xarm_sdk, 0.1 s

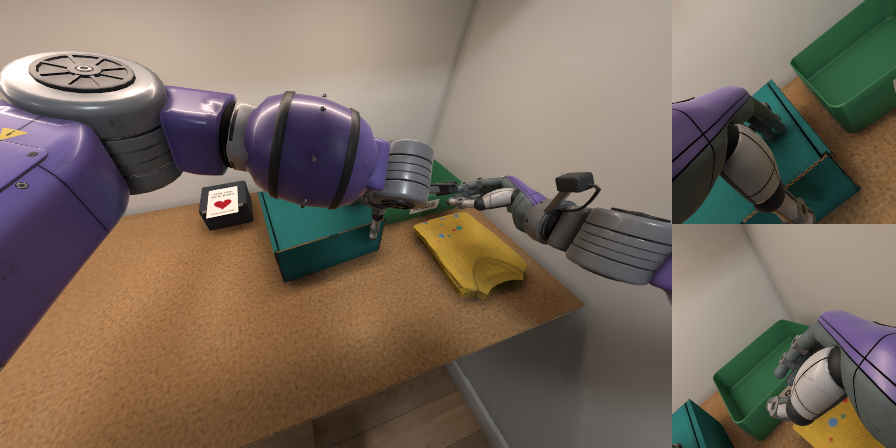R 535 -241 183, 53 69 -50, 79 -61 0, 21, tips 15 29 124, 21 65 125, 4 65 125, -13 66 122. L 540 -64 124, 9 3 -100, -97 -24 -9, 86, tips 15 4 124, 21 -97 125, 4 -96 125, -13 -98 122. Base. Head 0 46. Camera 186 0 464, 70 0 -72, 0 -100 0
right.set_servo_cartesian([534.7, -241.4, 183.3, -180.0, -59.9, 52.4])
right.set_gripper_position(190)
right.move_thumb(14.9, 28.7, 124.3)
right.move_index(20.9, 65.1, 125.3)
right.move_middle(3.6, 65.2, 125.4)
right.move_ring(-13.0, 65.9, 121.9)
left.set_servo_cartesian([540.2, -64.2, 123.9, -174.6, 0.3, -76.1])
left.set_gripper_position(761)
left.move_thumb(15.0, 4.0, 124.4)
left.move_index(21.3, -97.5, 125.3)
left.move_middle(4.0, -96.3, 125.4)
left.move_ring(-12.7, -97.6, 121.7)
base.move(0.0, 0.0, 0.0)
head.move(0.0, 45.9)

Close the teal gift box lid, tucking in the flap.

right.set_servo_cartesian([534.8, -241.4, 183.3, -180.0, -59.9, 52.4])
right.set_gripper_position(188)
right.move_thumb(15.0, 28.8, 124.4)
right.move_index(20.7, 64.7, 125.3)
left.set_servo_cartesian([538.8, -63.2, 139.8, -174.8, 0.3, -76.1])
left.set_gripper_position(672)
left.move_thumb(15.0, -5.0, 125.4)
left.move_index(21.3, -91.9, 126.3)
left.move_middle(4.0, -94.3, 125.2)
left.move_ring(-12.7, -93.4, 121.7)
base.move(0.0, 0.2, 0.0)
head.move(0.0, 46.1)
